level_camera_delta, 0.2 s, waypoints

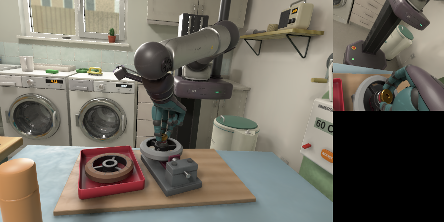R 5 231 550, -2 100 0, 43 1 90, 22, tips 14 27 124, 23 64 125, 6 64 125, -10 41 57, -21 40 52. Camera 330, 2 28 96, 100 -7 0

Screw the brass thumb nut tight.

R501499499500573498485t502512497i500496499m500494498r499500499l500501499
